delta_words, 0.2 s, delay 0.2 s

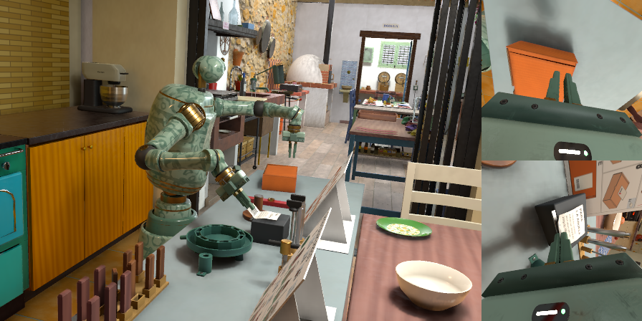R 67 493 1546, 69 70 -21, 67 -72 -18, 0. L 290 459 2338, 0 100 -6, 99 -1 -14, 10. Base. Camera 1372, 1 21 98, 100 -7 0

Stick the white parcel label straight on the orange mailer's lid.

R left 3 down 2 away 1 tipleft 1 open 1 L near 1 open 1
